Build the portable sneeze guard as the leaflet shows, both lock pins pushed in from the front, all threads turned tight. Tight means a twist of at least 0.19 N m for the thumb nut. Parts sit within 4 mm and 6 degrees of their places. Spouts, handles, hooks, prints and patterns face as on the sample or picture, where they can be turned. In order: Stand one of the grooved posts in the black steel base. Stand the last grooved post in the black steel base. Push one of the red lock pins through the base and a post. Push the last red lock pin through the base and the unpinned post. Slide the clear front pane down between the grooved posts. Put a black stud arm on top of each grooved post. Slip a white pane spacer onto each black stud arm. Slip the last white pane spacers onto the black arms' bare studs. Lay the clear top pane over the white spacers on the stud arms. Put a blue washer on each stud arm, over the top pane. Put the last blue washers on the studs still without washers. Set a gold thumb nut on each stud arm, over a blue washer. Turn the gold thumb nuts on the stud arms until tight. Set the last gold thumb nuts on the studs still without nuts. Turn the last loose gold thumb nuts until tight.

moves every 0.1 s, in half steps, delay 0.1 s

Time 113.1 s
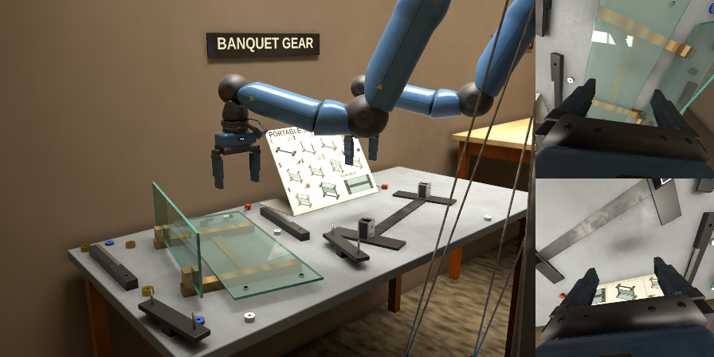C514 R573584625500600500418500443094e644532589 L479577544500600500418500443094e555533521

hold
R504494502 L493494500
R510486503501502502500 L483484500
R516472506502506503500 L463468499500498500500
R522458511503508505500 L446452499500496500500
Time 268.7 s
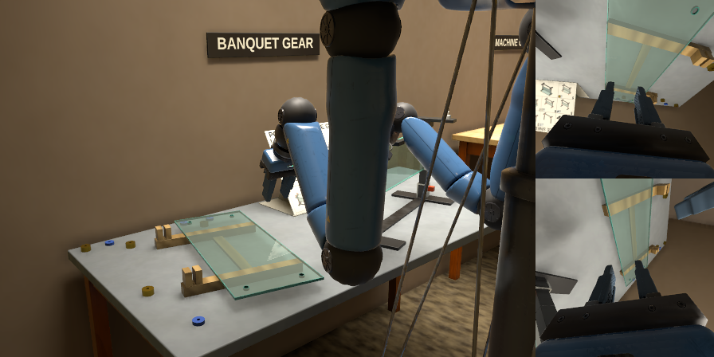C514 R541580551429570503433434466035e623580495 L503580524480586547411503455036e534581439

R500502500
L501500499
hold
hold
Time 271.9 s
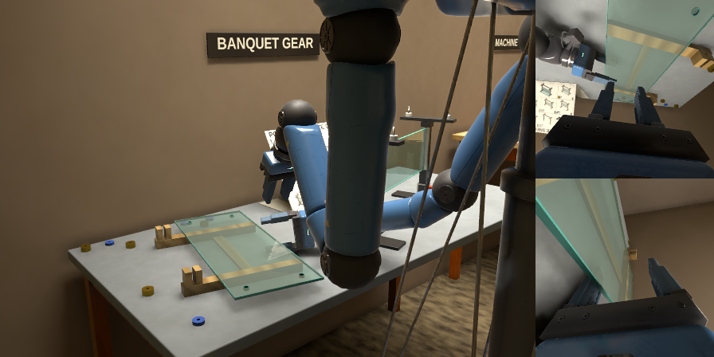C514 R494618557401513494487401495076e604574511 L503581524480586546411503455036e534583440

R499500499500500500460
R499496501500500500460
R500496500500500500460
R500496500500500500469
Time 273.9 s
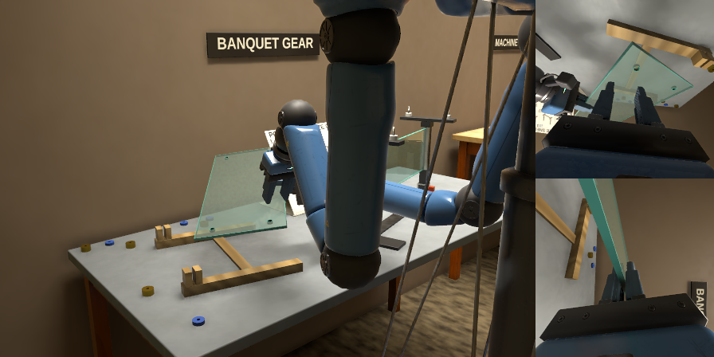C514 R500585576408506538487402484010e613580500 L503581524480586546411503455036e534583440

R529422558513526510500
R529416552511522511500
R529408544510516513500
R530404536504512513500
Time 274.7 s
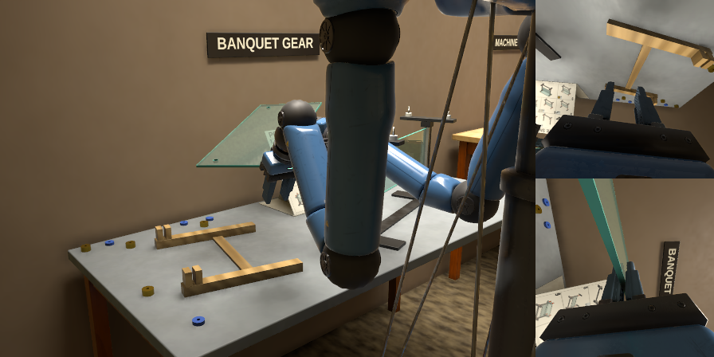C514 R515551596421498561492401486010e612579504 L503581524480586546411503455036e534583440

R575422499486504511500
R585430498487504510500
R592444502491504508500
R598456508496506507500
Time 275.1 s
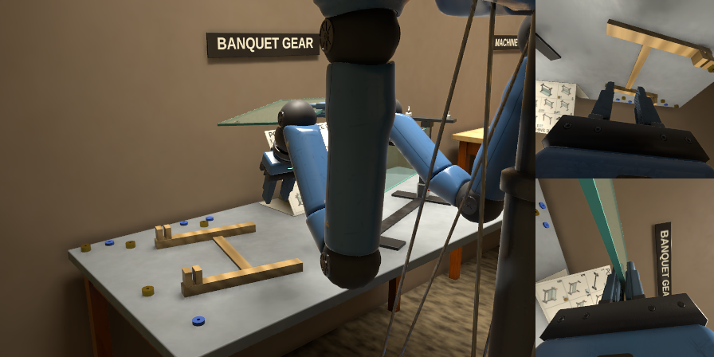C514 R532536596422504563496400501010e616579505 L503581524480586546411503455036e534583440

R600470516499510507500
R600478522503512506500
R602486526507512504500
R605492529508512503500
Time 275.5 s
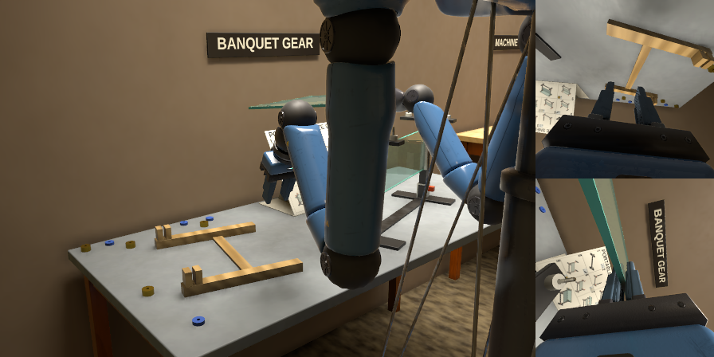C514 R555531600427505568498400504010e622580505 L503581524480586546411503455036e534583440

R604498532508512503500
R603500530510512504500
R605506526508514503500
R606512525507514504500
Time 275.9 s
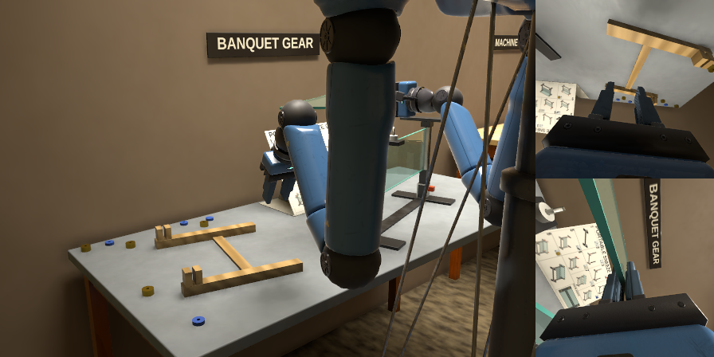C514 R575531606431502573498400501010e628581503 L503581524480586546411503455036e534583440

R603516522507512504500
R602522520506512506500
R600530519503514506500
R593532517501514504500
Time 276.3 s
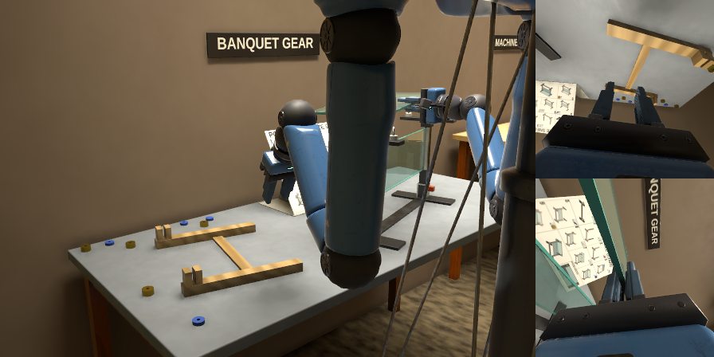C514 R597536610438500578498400499010e632582499 L503581524480586546411503455036e534583440

R572528513501512504500
R548520509
R521508504503504503500
hold
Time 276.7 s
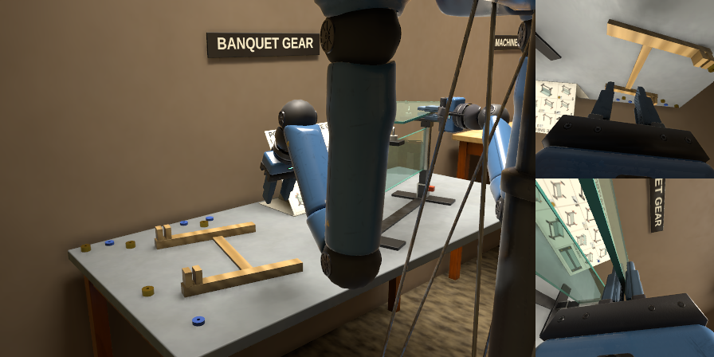C514 R614543614444501583499400501010e634582497 L503581524480586546411503455036e534583440

hold
R499494496507498504500
hold
R501494499506500506500
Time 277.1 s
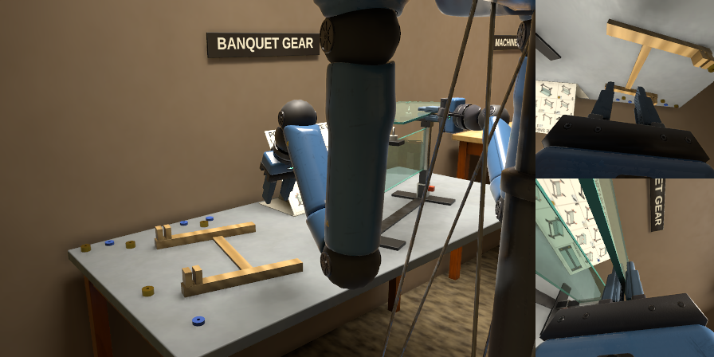C514 R614543614444500583499400500010e634582497 L503581524480586546411503455036e534583440

hold
R499494499506500503500
hold
hold
hold
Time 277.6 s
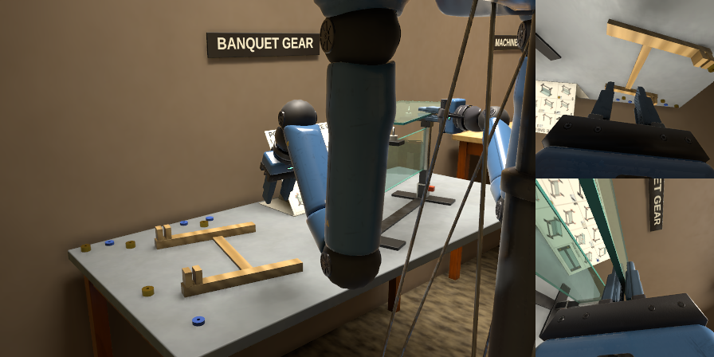C514 R614543614444500583500400500010e634582496 L503581524480586546411503455036e534583440

R500492497
R499490496
R499488496
hold
hold
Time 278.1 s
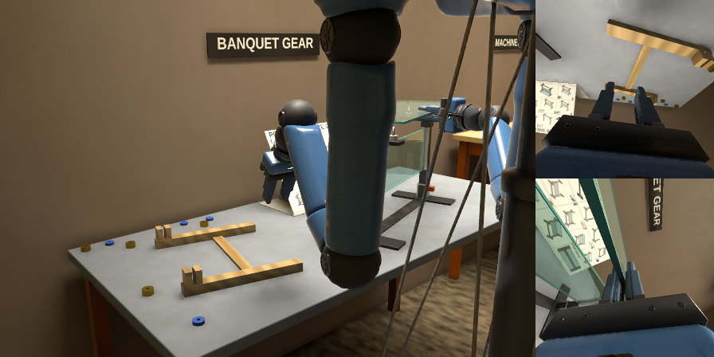C514 R614543614444500583500400500010e634582496 L503581524480586546411503455036e534583440

hold
R500496497
R501500496507500504500
R501502496
R500504494504502504500
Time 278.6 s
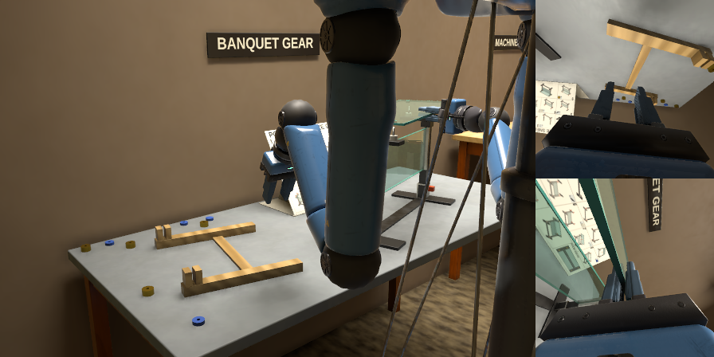C514 R614543614444498583501400499010e634582496 L503581524480586546411503455036e534583440

R500504494
R500504494
R500504497
R500504497
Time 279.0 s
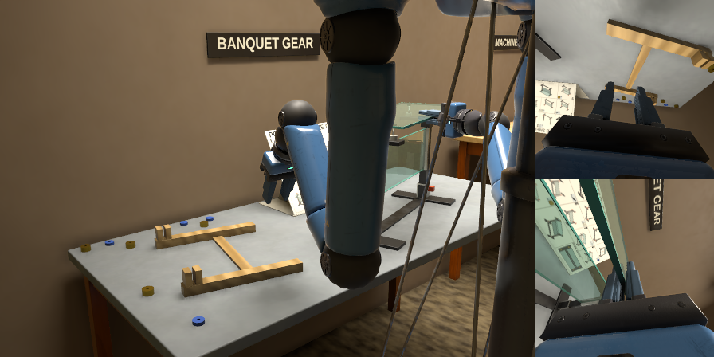C514 R615546613445498584501400499010e634583493 L503581524480586546411503455036e534583440

R499504499
R499506499
R499506499
R500504497
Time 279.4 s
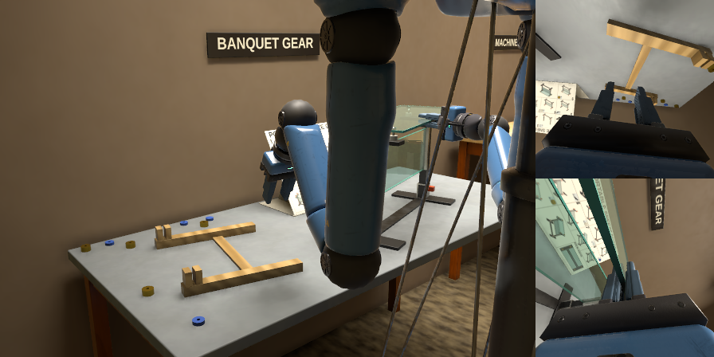C514 R614549613445498584501400498010e634583492 L503581524480586546411503455036e534583440

R500504497
R500504497
R500504497
R499504499
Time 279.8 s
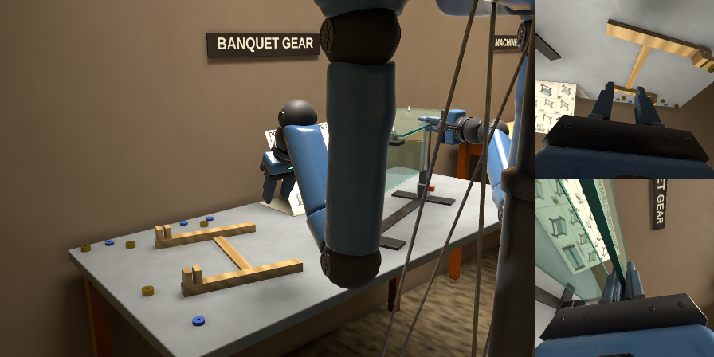C514 R615551613445498584501400498010e634583491 L503581524480586546411503455036e534583440

R499502499
R499500499500500500520
hold
hold
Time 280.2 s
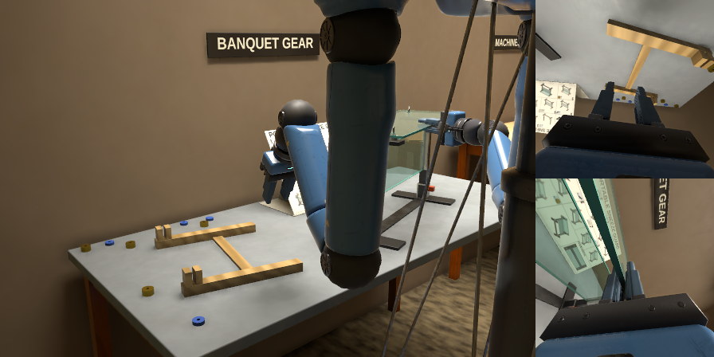C514 R614552613445499584501400500010e633583491 L503581524480586546411503455036e534583440

hold
hold
hold
R500500500
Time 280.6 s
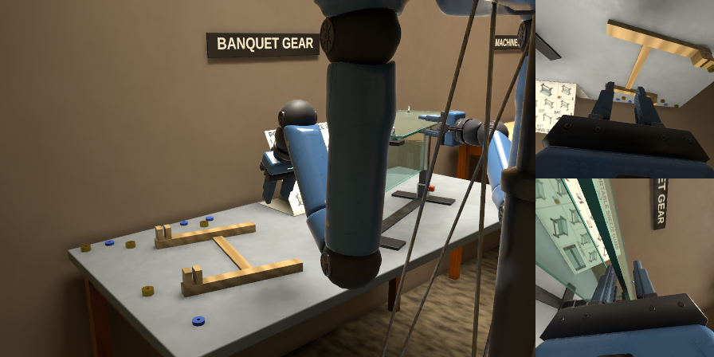C514 R614552613445498584501400499030e633583491 L503581524480586547411503455036e534583440

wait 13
R501500501
R501502501
hold
R500502500
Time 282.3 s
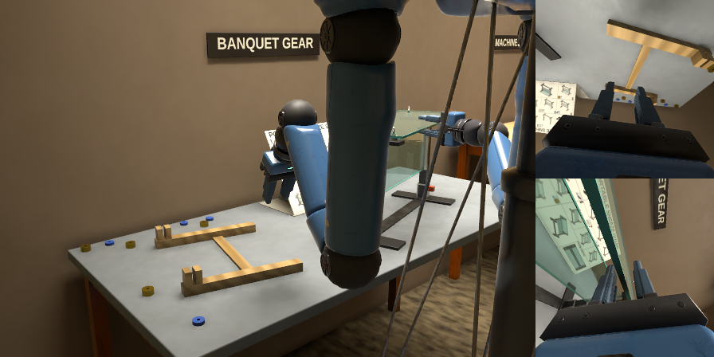C514 R615552613445498584501400499030e633583491 L503581524480586547411503455036e534583440

hold
hold
R507498487
R516498473
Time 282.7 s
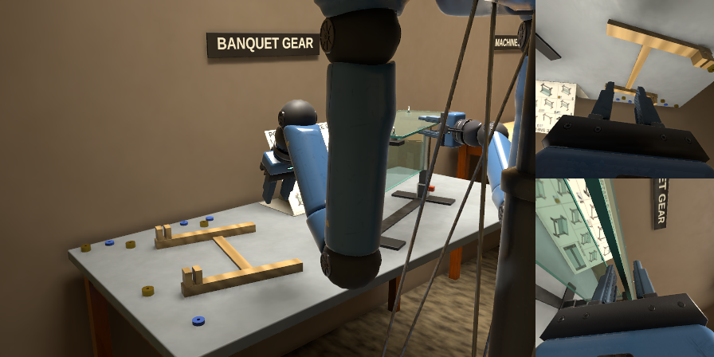C514 R615552613445498584501400499030e633583491 L503581524480586546411503455036e534583440

R527498453
R536494439
R526484432501494493500
R507472434506488486500
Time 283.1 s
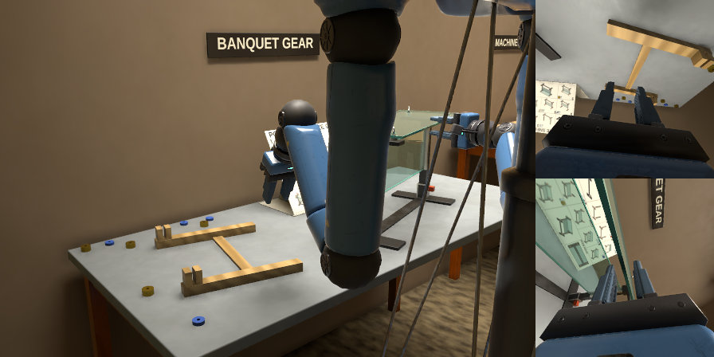C514 R621551602445498583501400499030e632583483 L503581524480586547411503455036e534583440

R482462439509484480500
R459456445510480476500
R444456454510476476500
R432462463510476476500
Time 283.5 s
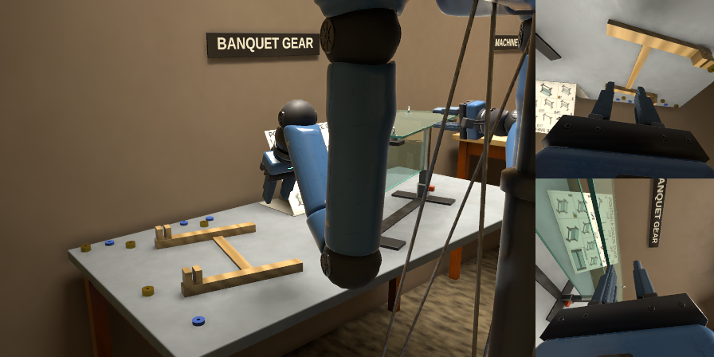C514 R616543589435503576486401491030e631583480 L503581524480586547411503455036e534583440

R425470470511476475500
R421476474511474475500
R415482477510474476500
R410486480510476476500
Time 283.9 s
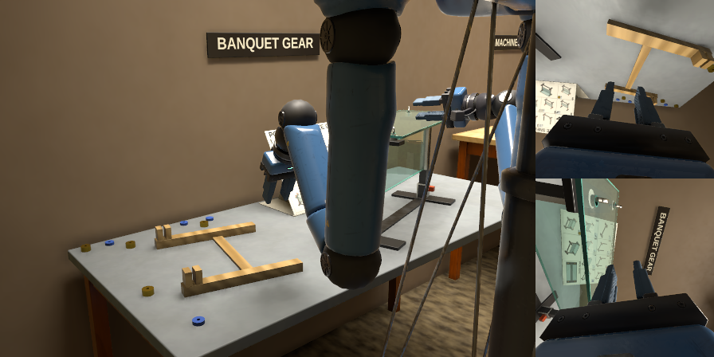C514 R599537582423511563470407479030e633583485 L503581524480586547411503455036e534583440

R407492480510476476500
R405498475509476475500
R405506473510478473500
R405512470510478473500
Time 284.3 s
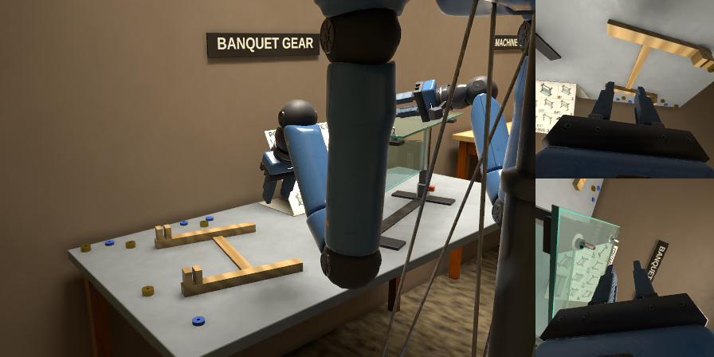C514 R578536577416522550458416466030e632583494 L503581524480586546411503455036e534583440

R408520464510478473500
R414528461509480472500
R420538459510482470500
R425548459510484470500
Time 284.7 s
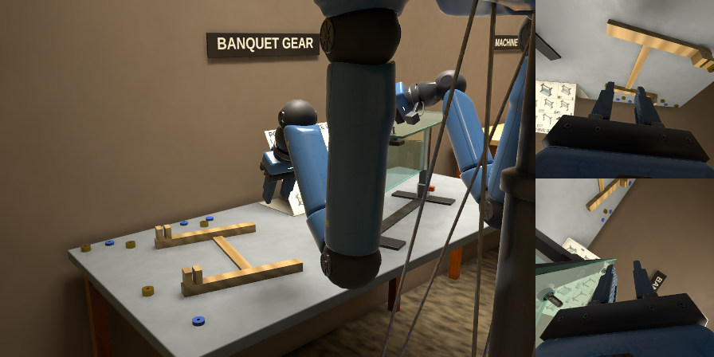C514 R558541570416537539447430453030e626582500 L503581524480586546411503455036e534583440

R434558464509484469500
R439568470509482469500
R442578476509482472500
R448586481509484472500
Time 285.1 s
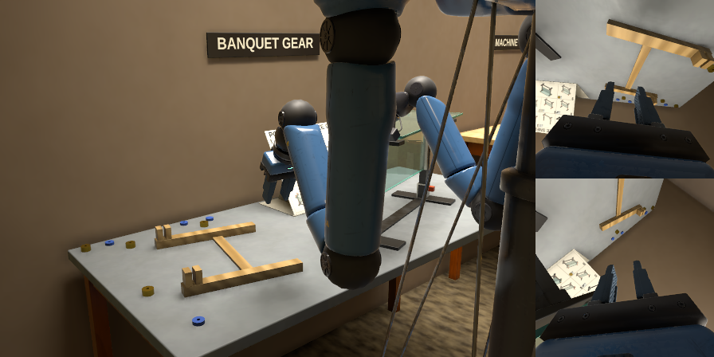C514 R543555562422554531440447441030e621581499 L503581524480586546411503455036e534583440

R455590486507484470500
R459586490507484473500
R469568494506486480500
R482544496504490487500
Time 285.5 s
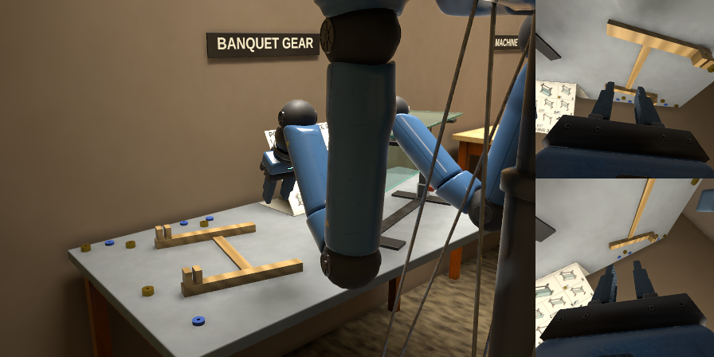C514 R534572559430566527438462432030e619581497 L503581524480586546411503455036e534583440

R493522499
hold
hold
hold
